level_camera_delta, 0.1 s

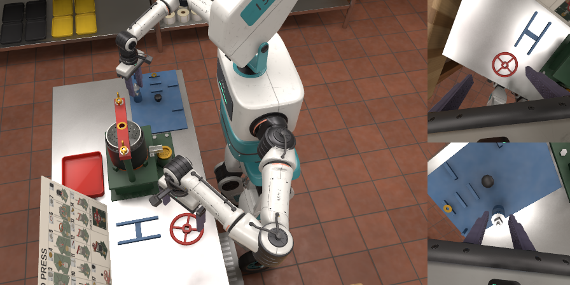R -308 1339 1209, 0 100 0, -47 0 -88, 48. L -78 1205 576, 0 100 0, -77 0 64, 128. Base. Camera 1409, 1 82 57, 100 -1 0

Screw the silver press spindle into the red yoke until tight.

R500500500500500500474 L500500500500500500500
